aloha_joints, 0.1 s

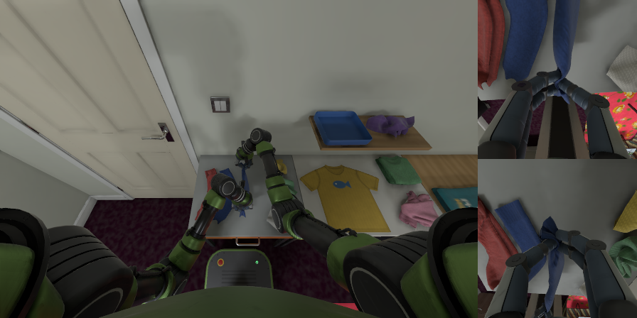R joints -13 24 80 41 -99 101, 584 -30 902, 0 0 -100, 18 -98 0, 0, tips 0 -9 145, 12 6 146, -12 6 146. L joints -31 -7 120 37 -95 120, 349 -13 903, 0 0 -100, -17 -98 0, 0, tips 0 9 145, 12 -4 147, -12 -4 146. Torso joints 662. Base. Head 0 55. Camera 106 0 1657, 57 0 -82, 0 -100 0
[-0.533, -0.116, 2.090, 0.649, -1.663, 2.095, 0.00, 0.000, 0.009, 0.145, 0.012, -0.004, 0.147, -0.012, -0.004, 0.146, -0.231, 0.419, 1.405, 0.712, -1.732, 1.768, 0.00, 0.000, -0.009, 0.145, 0.012, 0.006, 0.146, -0.012, 0.006, 0.146, 0.662, 0.000, 0.000, 0.000, -0.001, 0.959]

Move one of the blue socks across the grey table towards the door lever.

[-0.449, -0.159, 2.110, 0.670, -1.694, 2.019, 0.00, 0.000, -0.020, 0.126, 0.012, 0.022, 0.132, -0.012, 0.019, 0.132, -0.286, 0.438, 1.352, 0.703, -1.669, 1.787, 0.00, 0.000, 0.021, 0.126, 0.012, -0.017, 0.133, -0.012, -0.017, 0.133, 0.662, 0.000, 0.000, 0.000, -0.002, 0.959]
